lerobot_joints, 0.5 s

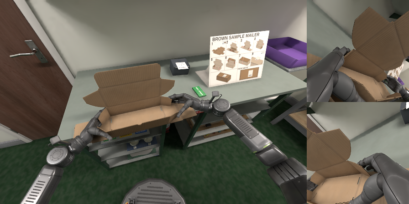R joints 36 39 -41 88 119 -44 7, 487 -72 897, -31 91 -27, 94 33 1, 96, tips 14 -21 117, 21 99 126, 4 103 126, -12 103 122, -28 100 105. L joints -24 28 11 119 112 -31 6, 374 211 894, 30 -95 -4, -95 -30 -2, 96, tips 21 35 110, 20 -131 106, 4 -131 108, -12 -131 105, -31 -125 84. Torso joints 271. Base. Head 3 45. Camera 98 3 1358, 66 4 -75, 6 -100 0
{"right_j1.pos": 35.9, "right_j2.pos": 39.4, "right_j3.pos": -40.8, "right_j4.pos": 88.4, "right_j5.pos": 118.6, "right_j6.pos": -44.1, "right_j7.pos": 6.7, "right_grip.pos": 100, "right_thumb_x.pos": 13.6, "right_thumb_y.pos": -20.9, "right_thumb_z.pos": 117.4, "right_index_x.pos": 21.0, "right_index_y.pos": 98.6, "right_index_z.pos": 126.4, "right_middle_x.pos": 4.4, "right_middle_y.pos": 102.5, "right_middle_z.pos": 125.5, "right_ring_x.pos": -12.4, "right_ring_y.pos": 102.6, "right_ring_z.pos": 122.2, "right_little_x.pos": -27.7, "right_little_y.pos": 100.0, "right_little_z.pos": 104.7, "left_j1.pos": -23.6, "left_j2.pos": 28.0, "left_j3.pos": 11.0, "left_j4.pos": 118.7, "left_j5.pos": 112.3, "left_j6.pos": -31.4, "left_j7.pos": 6.0, "left_grip.pos": 100, "left_thumb_x.pos": 20.6, "left_thumb_y.pos": 35.3, "left_thumb_z.pos": 110.2, "left_index_x.pos": 20.1, "left_index_y.pos": -130.9, "left_index_z.pos": 106.3, "left_middle_x.pos": 4.1, "left_middle_y.pos": -130.6, "left_middle_z.pos": 108.2, "left_ring_x.pos": -12.5, "left_ring_y.pos": -131.1, "left_ring_z.pos": 104.5, "left_little_x.pos": -30.6, "left_little_y.pos": -124.7, "left_little_z.pos": 83.8, "t1.pos": 270.5, "forward.pos": 0.0, "left.pos": 0.0, "turn_left.pos": 0.0, "pan.pos": 3.2, "tilt.pos": 45.3}

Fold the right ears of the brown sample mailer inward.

{"right_j1.pos": 36.1, "right_j2.pos": 39.1, "right_j3.pos": -41.4, "right_j4.pos": 89.1, "right_j5.pos": 117.8, "right_j6.pos": -43.3, "right_j7.pos": 7.6, "right_grip.pos": 100, "right_thumb_x.pos": 15.5, "right_thumb_y.pos": -19.4, "right_thumb_z.pos": 118.3, "right_index_x.pos": 21.0, "right_index_y.pos": 101.4, "right_index_z.pos": 126.0, "right_middle_x.pos": 4.4, "right_middle_y.pos": 103.3, "right_middle_z.pos": 125.6, "right_ring_x.pos": -12.3, "right_ring_y.pos": 103.2, "right_ring_z.pos": 122.2, "right_little_x.pos": -27.7, "right_little_y.pos": 100.2, "right_little_z.pos": 104.9, "left_j1.pos": -23.3, "left_j2.pos": 26.1, "left_j3.pos": 10.9, "left_j4.pos": 117.2, "left_j5.pos": 114.1, "left_j6.pos": -32.8, "left_j7.pos": 5.0, "left_grip.pos": 100, "left_thumb_x.pos": 20.9, "left_thumb_y.pos": 34.6, "left_thumb_z.pos": 110.8, "left_index_x.pos": 20.3, "left_index_y.pos": -127.0, "left_index_z.pos": 109.0, "left_middle_x.pos": 4.1, "left_middle_y.pos": -130.7, "left_middle_z.pos": 108.0, "left_ring_x.pos": -12.7, "left_ring_y.pos": -131.2, "left_ring_z.pos": 104.1, "left_little_x.pos": -31.3, "left_little_y.pos": -126.1, "left_little_z.pos": 82.5, "t1.pos": 270.1, "forward.pos": -0.1, "left.pos": -0.2, "turn_left.pos": 0.0, "pan.pos": 3.2, "tilt.pos": 45.3}
